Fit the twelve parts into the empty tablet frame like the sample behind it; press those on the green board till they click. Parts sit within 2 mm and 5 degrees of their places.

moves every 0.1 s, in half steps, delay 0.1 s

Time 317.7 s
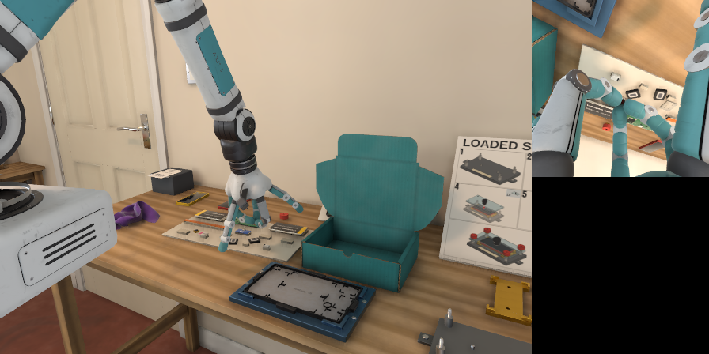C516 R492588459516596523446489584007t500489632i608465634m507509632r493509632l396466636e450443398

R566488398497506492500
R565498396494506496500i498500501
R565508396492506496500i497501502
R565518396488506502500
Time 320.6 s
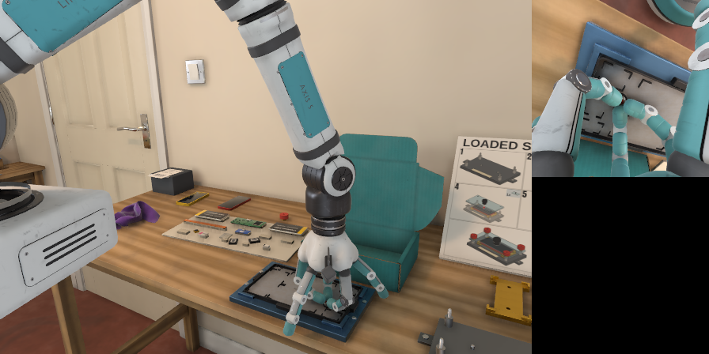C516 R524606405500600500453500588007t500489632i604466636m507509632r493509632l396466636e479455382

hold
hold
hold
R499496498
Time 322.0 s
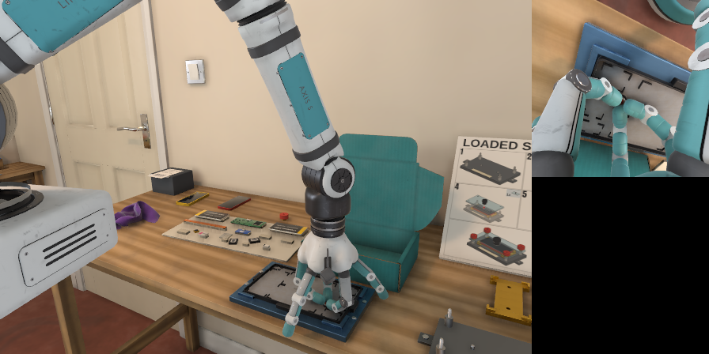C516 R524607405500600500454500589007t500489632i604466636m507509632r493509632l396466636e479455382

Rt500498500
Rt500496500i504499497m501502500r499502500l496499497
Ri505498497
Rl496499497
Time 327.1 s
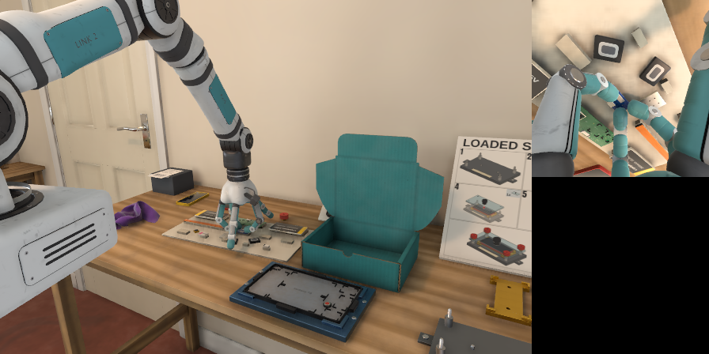C516 R478607492500600500410500544018t500483633i613464629m510514633r490513633l390465632e449473424

hold
R499498498t500502500m499498500r501498500l497499497
Rt500505500m497496500r503496500
Rt500505500m497496500r503496500
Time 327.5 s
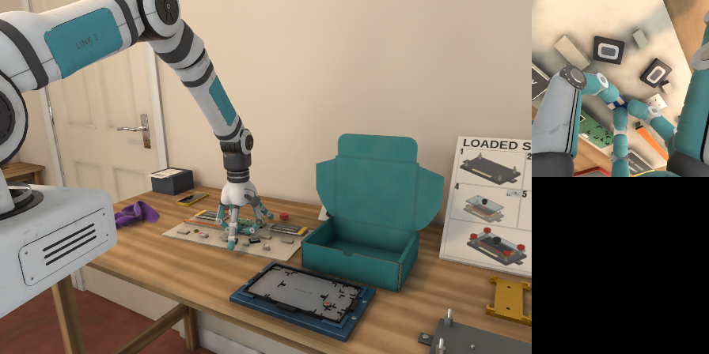C516 R478607492500600500410500544016t500484633i613464629m509513633r491513633l390465632e449474425

Rt500501499m500499499r501499499
Rt500502498i498500502m499498498r502498498l499499499
Rt500502500i500499500m499499500r501499500l497499497
Rt500501500i499500500m499499500r501499500
Rt500501499i498501502m499499499r501499499l500500499
Rt500501499i497501503l502500501
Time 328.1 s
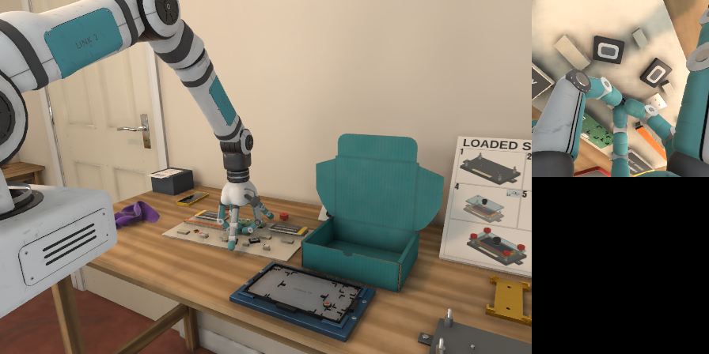C516 R478607492500600500410500544008t500488632i611464631m507510632r493509632l390464632e449474425

Ri498501502r501499499l502500501
Rt500501500m499499500
Ri498501501l498500498
hold
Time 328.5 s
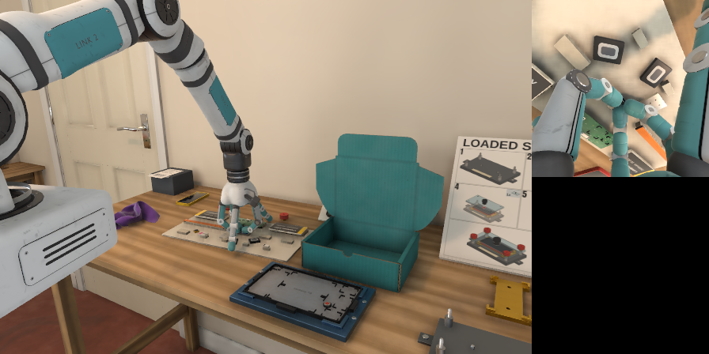C516 R478607492500600500410500544006t500490631i608465633m507509632r493509632l396466637e449474425

Rt500501499i499500501m498499499r501499499l497499497
Ri494502505m498498499r502498499l498499498
Rt500500502i506498495m499500501r501500501l490497491
Rt500500501i506498495m499500500r501501500l490497491
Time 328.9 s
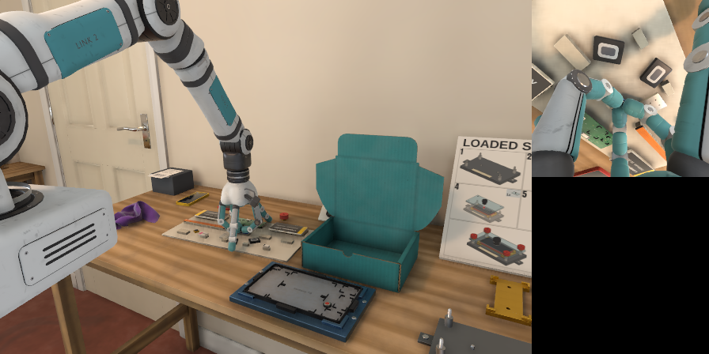C516 R478607492500600500410500544004t500490631i605466636m507508632r493508631l398467638e449474425

Rt500502499i504499497m498498498r502499499l493498494
Rt500500501i503499497m499500500r501500500l492497493
Rt500499501
Rr501501501l494498494
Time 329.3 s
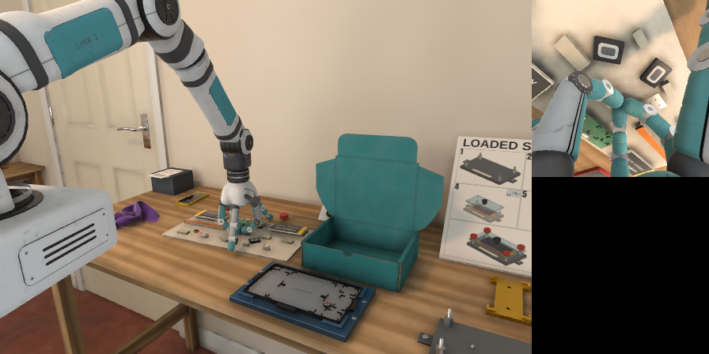C516 R478607492500600500410500544004t500491632i611464631m507508632r493508632l391464633e449474425

Rl497499497
hold
Rl497499497
hold
hold
Rl498500498
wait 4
R501498497l497499497
R501496497t500498500m500502500r500502500
Rt500494500m502505500r498505500
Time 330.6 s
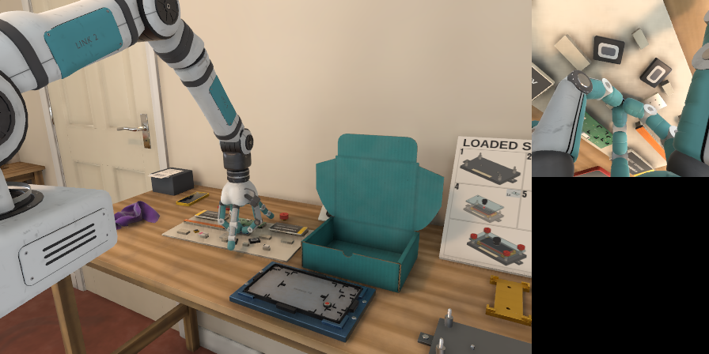C516 R478607492500600500410500544005t500490633i612464629m507508633r493508633l389464631e449474425

R499496498l498499498
Rm502503500r498503500
hold
Rl500500499
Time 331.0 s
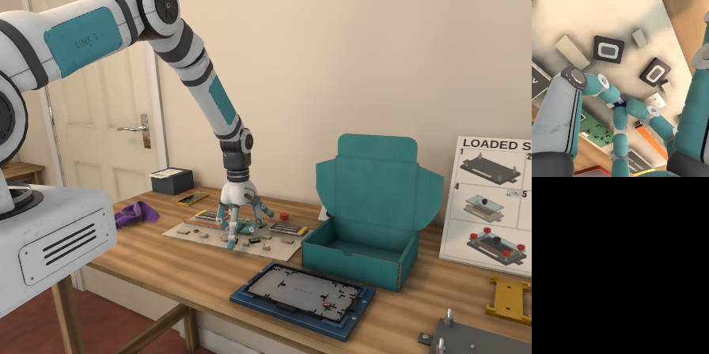C516 R478607492500600500410500544015t500484633i612464629m509513633r491512633l387463629e449473424

hold
R501500497
R501502497l498499498
Rl498499498
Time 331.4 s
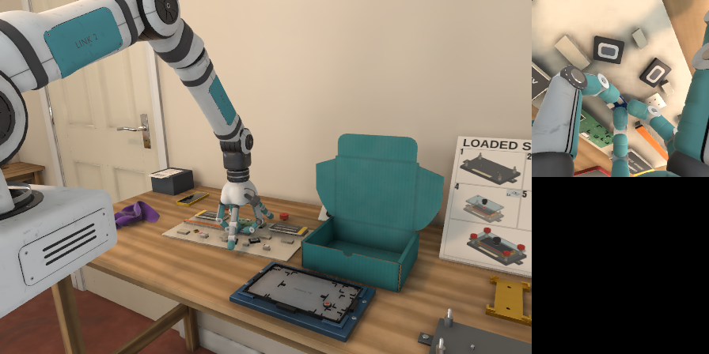C516 R478607492500600500410500544016t500484633i612464629m509513633r491513633l391465632e449473424

hold
Rt500502500m499499500r501499500l497499497
Rt500505500m497496500r503496500
hold
Rt500501499m499499499r501499499
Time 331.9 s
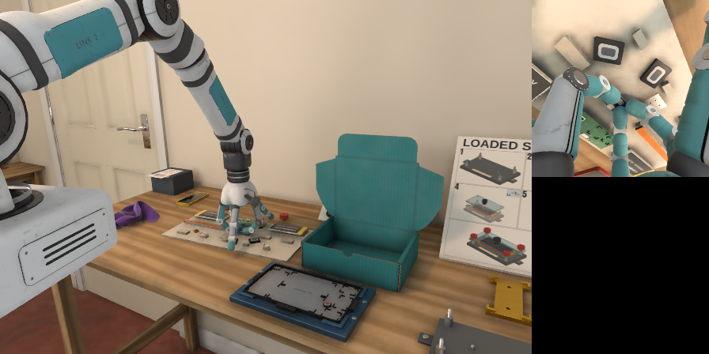C516 R478607492500600500410500544011t500487633i612464629m508511633r492511633l390464632e449474425

Rt500502499i496501503m499498499r501498499l499500499
Rt500501500i500500499m499499500r501499500l497499497
Rt500502499i498500501m498498499r501498499l499500499
Ri498501502r501499499l500500499
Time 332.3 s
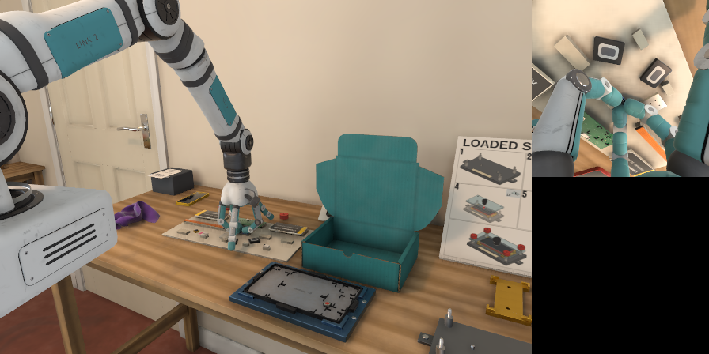C516 R478607492500600500410500544007t500489632i610464631m507509633r493509633l390464632e449474425

Ri499500502l501500501
Ri498501502r502499499
Ri495502504l499500499
Ri496501503
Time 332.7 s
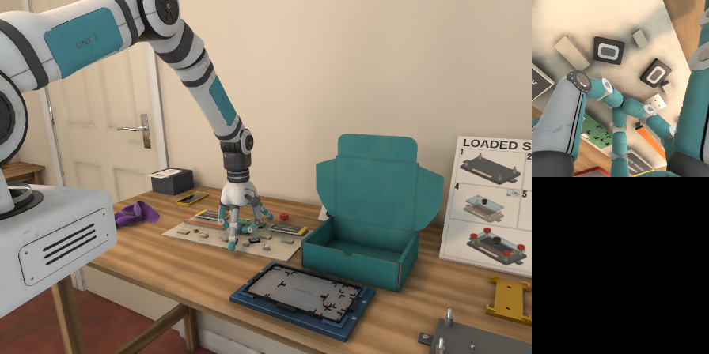C516 R478607492500600500410500544005t500490631i609465633m507508632r493508632l392465634e449474425

Ri496501503
Rl501500501
Rt500499501i501500500m500501500r500501500l499500500
Rt500496501i506498496m501503500r499504500l497499497
Rt500494501i508498493m502505500r498505500l496498496
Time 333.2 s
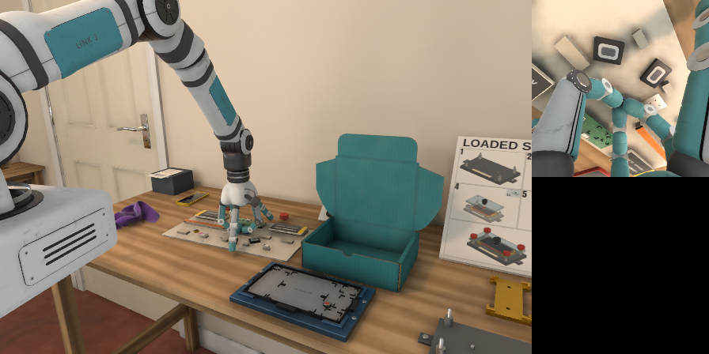C516 R478607492500600500410500544005t500490631i605466636m507508632r493508632l392465634e449474425

Rt500495501i505498495r498504501l496499496
Rl497499498
Ri502499498l496499496
R500500500
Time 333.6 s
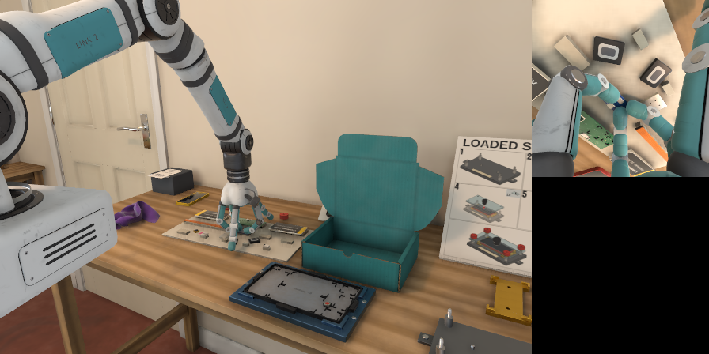C516 R478607492500600500410500544015t500484632i609464633m509513632r491512633l391465633e449474425

hold
Ri504499496
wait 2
Rt500503500m499497500r502497500
Rt500505500m498496500r503496500
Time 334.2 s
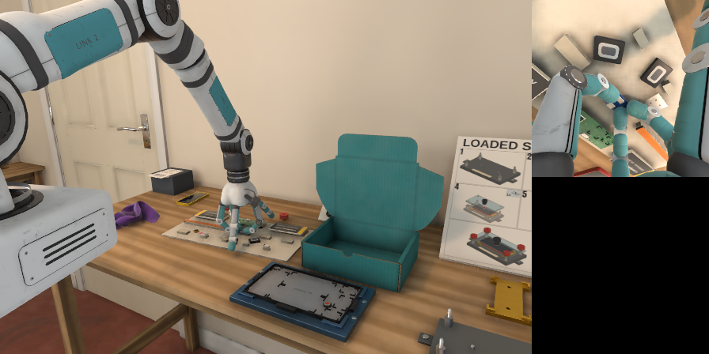C516 R478607492500600500410500544016t500484633i609465632m509513632r491512633l387464629e449474425

Rt500505500
Rt500501499i503499497m499499499r501499499l500500501
Rt500501499i502499498m499499499r501499499l503501503
Ri501500499l505502505
